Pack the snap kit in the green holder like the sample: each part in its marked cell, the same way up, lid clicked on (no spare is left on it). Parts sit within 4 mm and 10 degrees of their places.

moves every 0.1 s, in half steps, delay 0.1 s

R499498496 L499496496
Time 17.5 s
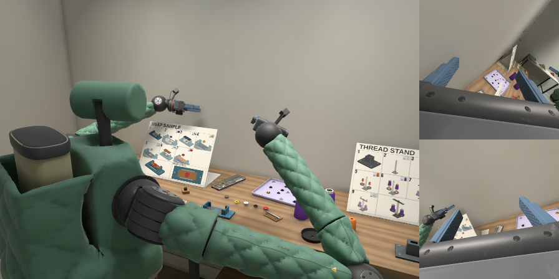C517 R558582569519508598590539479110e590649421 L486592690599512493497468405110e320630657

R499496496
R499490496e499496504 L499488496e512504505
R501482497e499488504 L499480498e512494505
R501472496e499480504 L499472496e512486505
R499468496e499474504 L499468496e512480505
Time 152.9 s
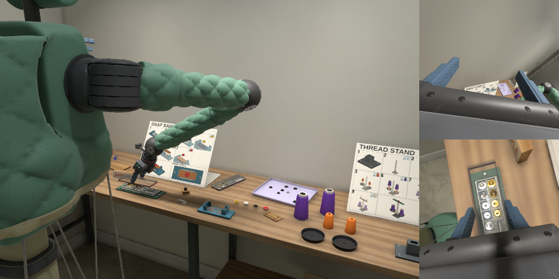C517 R412665624452584525546499589057e533552559 L352509693592512537539468414110e218546588

R501516497
hold
hold
hold
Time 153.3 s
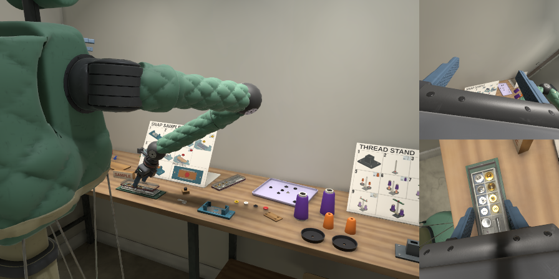C517 R413669623453584525546499589057e533555558 L352509693592512537539467414110e218546588

hold
hold
R498496497
hold
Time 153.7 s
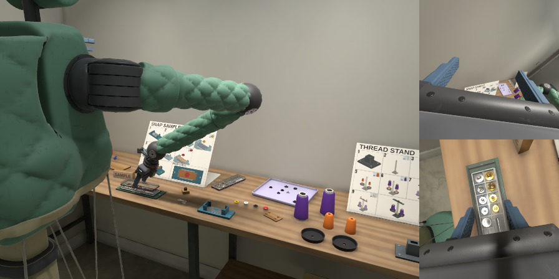C517 R413669623453584525546499589057e533555558 L352509693592512537539468414110e218546589

hold
hold
R501504497
R501510497498498501500
R498512497
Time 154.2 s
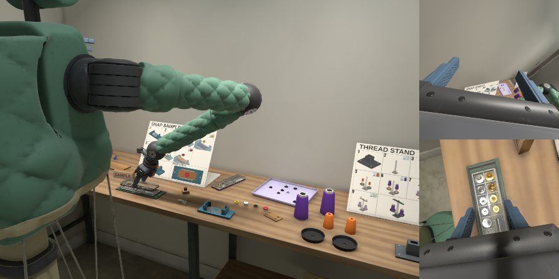C517 R413669623453584525546499589057e533555559 L352509693592512537539467414110e218546589

R501510497e485502514
R504508495e488498512
R508500493e493492509
R506498494502500503500e498496504
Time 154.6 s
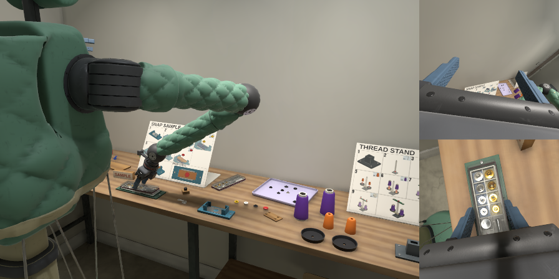C517 R413672623452584524545500589057e532555560 L352509693592512537539467414110e218546588

R504502495503500505500e497504502
R500506496503500505500e489504509
R498506497e484496516
R497504499e482492520
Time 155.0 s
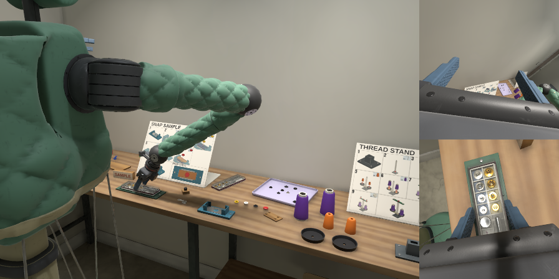C517 R413673623450583525545500589057e533556558 L352509693592512537539468414110e218546588

Re484496516
Re486494515
R500502496
hold
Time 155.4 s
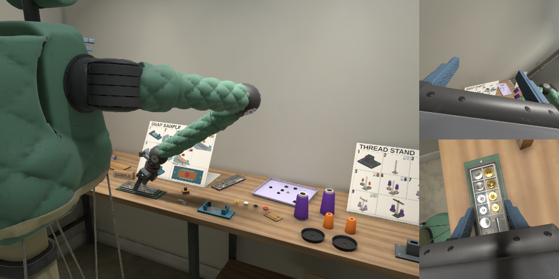C517 R413673623449582526545500589057e532555559 L352509693592512537539467414110e218546589

R500502496500500500511
hold
hold
hold
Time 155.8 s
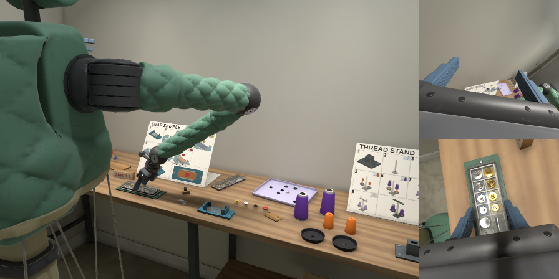C517 R413673623449582526545500589058e532555559 L352509693592512537539467414110e218547589

hold
R500488496e485482518
R500480496e484464524
R496478498e478460529
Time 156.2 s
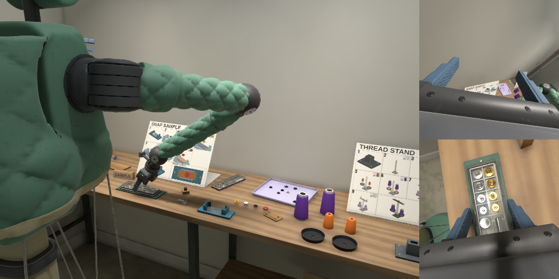C517 R413673623449582525545500589068e532554560 L352509693592512537539467414110e218546588

R495480499e476460530
R496488498
hold
hold
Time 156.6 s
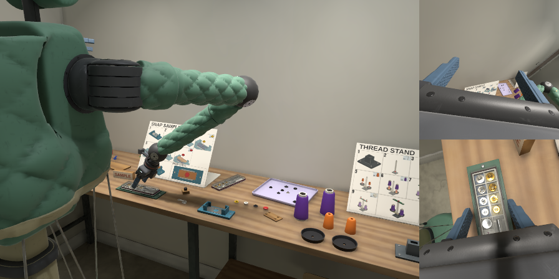C517 R412670623449582526545500589068e530548562 L352509693592512537539467414110e218546589

hold
R498496497500500500463
hold
hold
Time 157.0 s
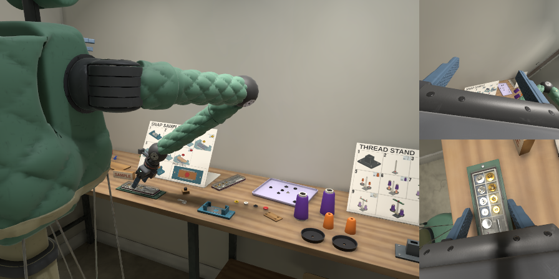C517 R412670623449582525545500589068e530548563 L352509693592512537539467414110e218546589

hold
hold
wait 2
R501502497
R502508499
